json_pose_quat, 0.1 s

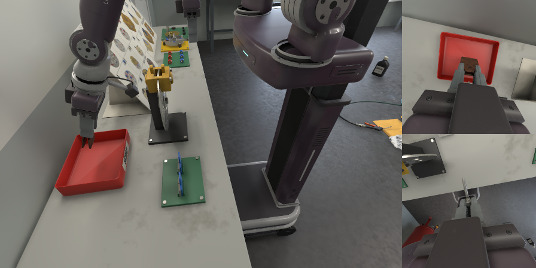R 285 -110 1062, 0 0 -100, -1 -100 0, 12. L 585 198 961, 39 0 -92, 0 -100 0, 24. Base. Camera 330 632 1303, -5 -73 -68, -99 11 -4
{"right": {"position": [0.285, -0.110, 1.062], "rotation": [0.001, -1.000, 0.007, 0.000], "gripper": 0.012}, "left": {"position": [0.585, 0.198, 0.961], "rotation": [0.000, -0.980, -0.001, -0.200], "gripper": 0.024}, "base": [0.000, 0.000, 0.000]}

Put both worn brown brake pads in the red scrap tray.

{"right": {"position": [0.284, -0.110, 1.062], "gripper": 0.000}, "left": {"position": [0.596, 0.199, 0.951], "rotation": [0.001, -0.978, -0.001, -0.210], "gripper": 0.000}}
